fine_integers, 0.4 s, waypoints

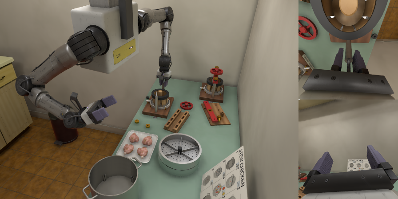R 199 -324 1256, 82 28 49, 28 -96 9, 94. L 128 434 966, 0 0 -100, -100 1 0, 27. Base. Camera 663 -909 1757, -37 76 -54, 90 44 0
19907,-32360,125641,-14539,-3177,-25388,9400,12758,43354,96583,-22067,22347,-48,2735,0,0,0

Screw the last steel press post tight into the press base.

19907,-32359,125642,-14539,-3177,-25387,9400,12738,43340,96578,-29202,11527,-31,2735,-1,4,-3
